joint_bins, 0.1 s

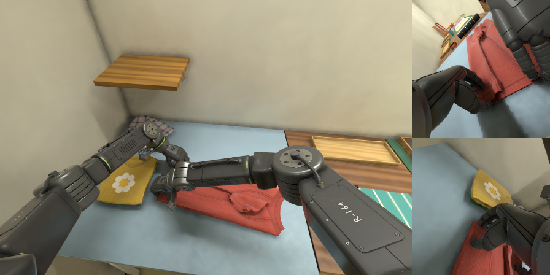R joints 71 -4 -114 72 62 -27 22, 433 193 17, 0 2 -100, 30 95 2, 32, tips 13 17 104, 17 62 105, 4 61 105, -11 62 103, -24 64 92. L joints 51 27 -58 52 94 -71 -85, 560 164 16, 0 0 -100, 6 100 0, 32, tips 12 -17 104, 17 -62 105, 3 -62 105, -11 -62 102, -23 -63 91. Torso joints 775. Base. Camera 135 9 646, 69 6 -72, 9 -100 0

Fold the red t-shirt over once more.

128 128 128 127 129 128 127 102 128 128 128 128 128 128 128 128 128 128 128 128 128 128 128 128 127 128 126 128 128 127 103 128 128 128 128 128 128 128 128 128 128 128 128 128 128 128 128 128 128 128
